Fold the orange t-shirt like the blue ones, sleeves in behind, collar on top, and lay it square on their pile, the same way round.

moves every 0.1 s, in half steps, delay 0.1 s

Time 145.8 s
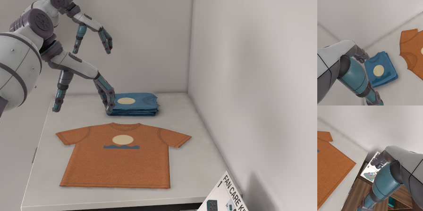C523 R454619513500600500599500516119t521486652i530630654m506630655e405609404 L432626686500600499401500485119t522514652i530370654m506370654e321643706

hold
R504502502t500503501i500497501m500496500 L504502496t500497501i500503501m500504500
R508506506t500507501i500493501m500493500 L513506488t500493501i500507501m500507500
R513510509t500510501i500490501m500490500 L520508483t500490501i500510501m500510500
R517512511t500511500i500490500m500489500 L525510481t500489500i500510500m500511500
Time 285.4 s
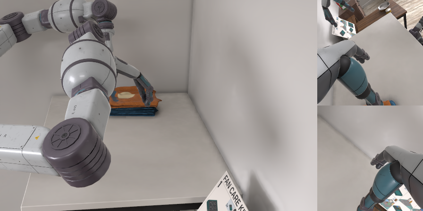C523 R479634557501600500595499532119t521486652i530630653m505630655e465614438 L449639653497599514475486596119t521514652i530371654m506370655e344607702

hold
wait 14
L504500506500498500500t500494502i500501501m500501500
L506500510501496498500t500490502i500504501m500504500
L509500513501494498500t500487501i500507501m500508500
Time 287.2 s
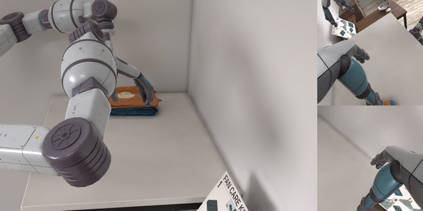C523 R479634557501600500595500532119t521486652i530630653m505630655e465614439 L449639654497599514475486596119t521513652i530371654m506370655e344607702

L509502513501492498500t500488500i500509501m500510500
L510502516501492498500t500491500i500510500m500511500
L510502516501492498500t500491500i500510500m500511500
L512502520502490496500t500490500i500510500m500511500e493496501
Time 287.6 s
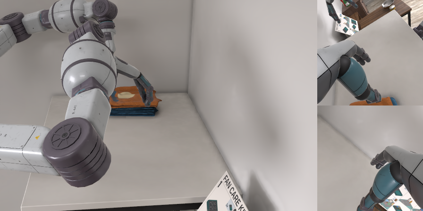C523 R479634557501600500595500532119t521486652i530630653m505630655e465614439 L451639657497599514470486594096t521498653i530382655m506381655e344608702

L513504522502488496500t500489500i500510500m500511500e493496501
L514504525502486496500t500490500i500510500m500511500e493496501
L517504529502486496500t500491500i500510500m500511500
L520504532503484495500t500491500i500510500m500511500
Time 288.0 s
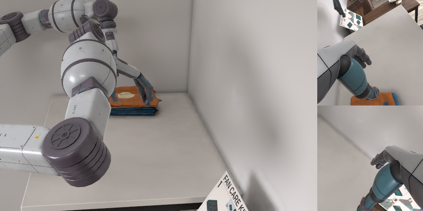C523 R479634557501600500595500532119t521486652i530630653m505630655e465614438 L454640661498599515462485591070t521485654i530395655m506395655e343607703

L520506535503482495500t500492500i500511500m500511500
L521506538504480496500t500492500i500511500m500511500
L523506539504478496500t500491500i500511500m500511500
L526508542504476493500t500490500i500506500m500506500
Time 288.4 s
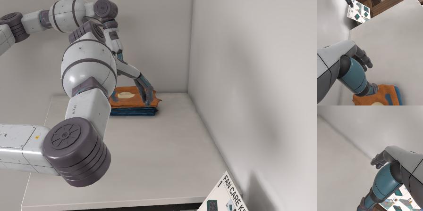C523 R479634557501600500595500532119t521486652i530630653m505630655e465614438 L458641668499599517450485585046t521475654i530408655m506409655e342608703

L526512547504474493500t500497500i500507500m500506500e490498502
L527514549504472493500t500496500m500504500
L528514550506472492500t500498499i500503499m500502499
L528514552506470492500t501491498i500506498m500503499
